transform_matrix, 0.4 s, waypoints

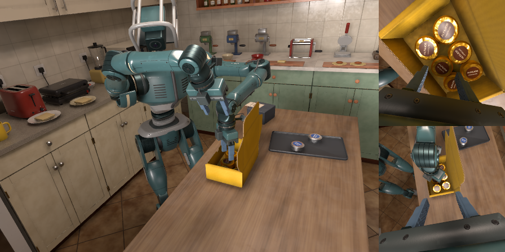R 542 -33 1186, -17 43 -89, 83 55 10, 60. L 455 67 937, 0 0 -100, 98 -22 0, 61. Base. Camera 1159 -435 1512, -80 39 -45, 48 87 -10
right matrix: -0.527 0.832 -0.175 0.542 0.719 0.546 0.430 -0.033 0.453 0.101 -0.886 1.186; gripper: 0.060
left matrix: 0.220 0.976 -0.004 0.455 0.976 -0.220 0.000 0.067 -0.001 -0.004 -1.000 0.937; gripper: 0.061
base: 0.000 0.000 0.000

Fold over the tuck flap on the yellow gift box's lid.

right matrix: -0.527 0.832 -0.174 0.543 0.719 0.546 0.430 -0.033 0.453 0.101 -0.886 1.186
left matrix: 0.432 0.900 0.055 0.455 0.900 -0.435 0.046 0.069 0.065 0.030 -0.997 0.978
